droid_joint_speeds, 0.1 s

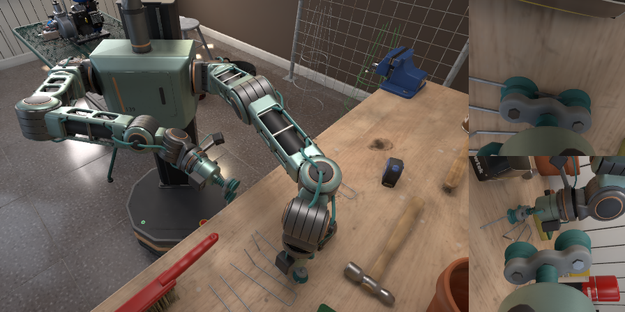R joints 102 -9 84 80 17 32 23, 569 315 111, 60 78 -20, 12 16 98, 40. L joints 114 16 -24 37 -50 -69 -24, 688 444 -6, 0 0 -100, 74 68 0, 40. Torso joints 506. Camera 977 326 614, -72 -2 -69, -2 100 0

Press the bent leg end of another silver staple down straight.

[0.00, 0.00, 0.00, 0.00, 0.00, 0.00, 0.00, 0.00, 0.11, -0.15, -0.27, 0.29, -0.20, 0.27, 0.04, 0.00, 0.000]
